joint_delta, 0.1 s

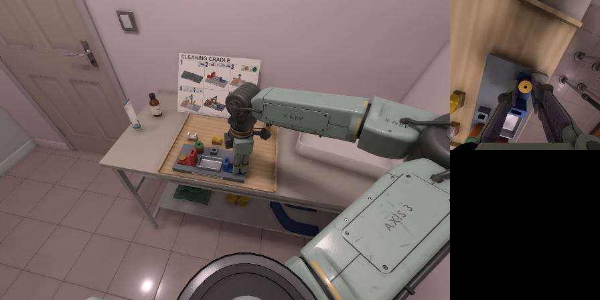R joints 49 108 -94 121 -76 78 135, 634 84 55, 0 0 -100, -91 -42 0, 23. Torso joints 547. Camera 232 21 569, 65 18 -74, 26 -96 0

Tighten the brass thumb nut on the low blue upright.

R502511494502507489607515
